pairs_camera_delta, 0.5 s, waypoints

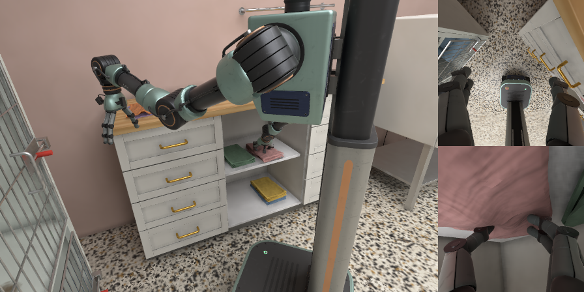R 276 14 1615, 1 39 92, -100 -7 4, 56, tips 0 -37 146, 12 35 146, -12 35 146. L -356 -52 935, 7 90 44, 40 -43 81, 126, tips 0 75 145, 12 -74 147, -12 -74 147. Camera 1249, -7 -90 -44

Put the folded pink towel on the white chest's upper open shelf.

R: position x=-10 y=-30 z=+15 rotation rx=+2.4 ry=-1.0 rz=+0.8 grip=-1 thumb thumb_x=+0 thumb_y=+1 thumb_z=+0 index index_x=+0 index_y=+1 index_z=+1 middle middle_x=+0 middle_y=+0 middle_z=+0 | L: position x=+0 y=+0 z=+1 rotation rx=+0.1 ry=+0.0 rz=+0.0
